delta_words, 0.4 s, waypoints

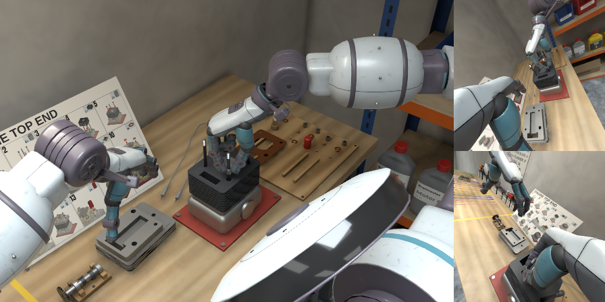R -6 777 871, -2 99 -13, -98 0 18, 0, tips 23 43 152, 24 71 155, 9 56 81. L -197 738 716, -1 100 0, -28 0 -96, 119, tips 21 31 142, 30 -147 143, 6 -148 143. Base. Camera 1786, -1 65 76, 100 1 0

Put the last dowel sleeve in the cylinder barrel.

R down 15 tipaway 0 open 1t499504499i501495499m500499501 L right 1t501501500i500500500m500500500 B500500500
